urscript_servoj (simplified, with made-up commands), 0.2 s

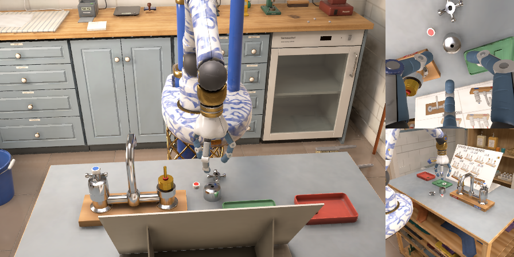R joints 7 21 8 107 -4 52 -37, 495 0 970, 1 0 -100, 76 65 0, 61, tips 0 -39 146, 34 19 146, -33 19 146. Torso joints 531. Base. Camera 1412 -102 1616, -86 5 -51, 6 100 -1
servoj([0.1178, 0.3748, 0.1468, 1.8622, -0.0738, 0.9029, -0.6493])
rq_move(145)
set_thumb([0.000, -0.039, 0.146])
set_index([0.034, 0.019, 0.146])
set_middle([-0.033, 0.019, 0.146])
set_torso([0.531])
set_base([0.000, 0.000, 0.0000])

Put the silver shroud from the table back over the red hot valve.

servoj([0.1369, 0.4239, 0.1775, 1.9066, -0.0945, 0.8083, -0.7807])
set_thumb([0.000, -0.038, 0.146])
set_middle([-0.034, 0.019, 0.146])
set_base([0.000, 0.000, -0.0002])
